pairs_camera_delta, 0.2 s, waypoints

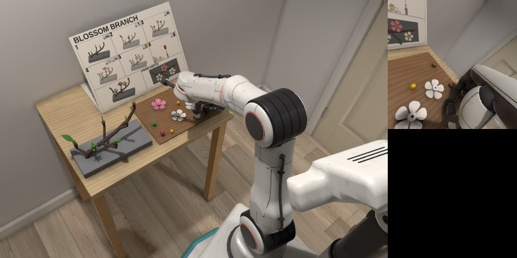R 39 -62 1303, -3 62 78, 58 -63 52, 0, tips 24 49 155, 27 77 157, 9 61 100, -14 57 89, -30 56 80. Base. Camera 997, 4 -62 -79

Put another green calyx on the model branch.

position x=-2 y=-8 z=-13 rotation rx=-0.1 ry=-0.8 rz=-0.6 thumb thumb_x=+1 thumb_y=+5 thumb_z=-2 index index_x=+1 index_y=-4 index_z=-2 middle middle_x=+0 middle_y=+0 middle_z=-4 ring ring_x=+0 ring_y=+0 ring_z=-4 little little_x=+0 little_y=+1 little_z=-3 | base forward=+0 left=-1 turn_left=+0.0
